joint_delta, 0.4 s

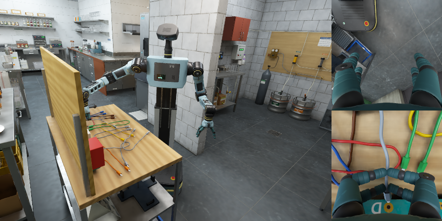R joints -32 60 26 84 65 -78 -59, 297 -597 886, 0 0 -100, 75 66 0, 0, tips 19 -7 108, 19 7 109, -19 9 110, -19 -9 109. L joints -29 14 13 121 18 -95 -94, 271 339 835, 0 0 -100, 0 100 0, 112, tips 19 66 131, 19 -66 131, -19 -66 131, -19 66 131. Torso joints 814. Base. Camera 1507 61 1540, -92 -3 -39, -6 100 5

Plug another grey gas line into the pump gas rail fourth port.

R501493505513476516544501t500507495i500490492m500488491r500510492 Lt500500500r500500500 B500500500
